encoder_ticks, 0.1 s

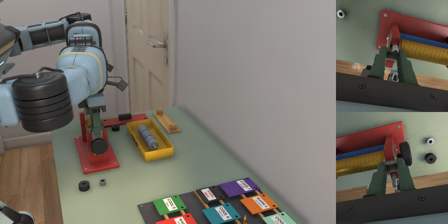R joints 124 20 -92 106 -85 88 -110, 440 -33 927, -1 0 -100, 27 -96 0, 20. L joints 126 36 -94 123 95 -88 103, 399 116 927, 0 0 -100, 26 -96 0, 20. Torso joints 382. Base. Camera 564 -938 1381, 9 91 -41, 100 -10 0
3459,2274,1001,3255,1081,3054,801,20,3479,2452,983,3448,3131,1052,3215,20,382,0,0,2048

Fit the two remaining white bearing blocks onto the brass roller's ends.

3450,2274,995,3256,1072,3048,801,35,3470,2452,977,3449,3118,1058,3216,35,382,0,0,2048
